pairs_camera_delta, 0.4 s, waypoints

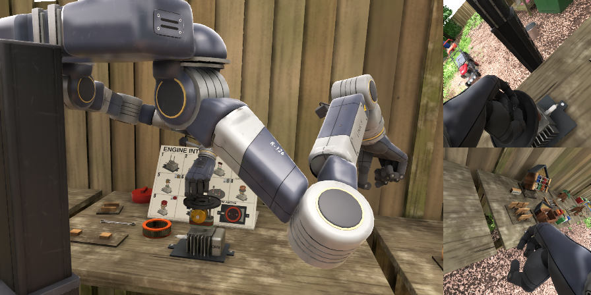R 334 94 766, -3 98 18, 86 -6 51, 11, tips 17 29 107, 18 66 108, 6 44 74, -10 40 66, -21 39 59. L -85 167 1088, -3 98 18, 36 -16 92, 0, tips 18 -35 106, 19 -56 108, 7 -45 62, -10 -42 56, -22 -42 51. Base. Camera 533, 3 -98 -18

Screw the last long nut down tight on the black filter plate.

R: position x=+0 y=+0 z=-1 grip=+1 thumb thumb_x=-1 thumb_y=+0 thumb_z=+0 index index_x=+0 index_y=+0 index_z=+0 middle middle_x=+0 middle_y=+0 middle_z=+0 ring ring_x=+0 ring_y=+0 ring_z=+0 little little_x=+0 little_y=+0 little_z=+0 | L: position x=-2 y=+1 z=-2 rotation rx=-1.2 ry=+47.9 rz=+8.9 grip=-1 thumb thumb_x=+2 thumb_y=-12 thumb_z=-6 index index_x=+2 index_y=+11 index_z=-7 middle middle_x=+0 middle_y=+1 middle_z=+1 ring ring_x=+0 ring_y=+0 ring_z=+0 little little_x=+1 little_y=+1 little_z=+1 | base forward=+0 left=+0 turn_left=+0.0
